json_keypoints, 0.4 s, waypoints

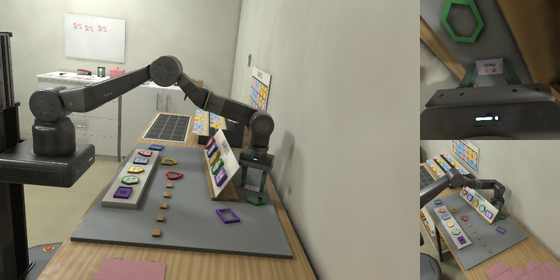R 798 -117 25, 0 0 -100, -92 39 0, 56. Base. Camera 597 -1148 487, 3 96 -29, 99 0 10
{"arm": {"points": [797.5, -117.8, 144.5, 832.8, -132.2, 24.6, 763.0, -102.5, 24.5]}, "base": [0.0, 0.0, 0.000]}

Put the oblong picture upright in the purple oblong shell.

{"arm": {"points": [775.4, -127.1, 270.7, 808.3, -142.7, 150.8, 743.7, -110.7, 150.6]}, "base": [0.0, -0.2, 0.000]}
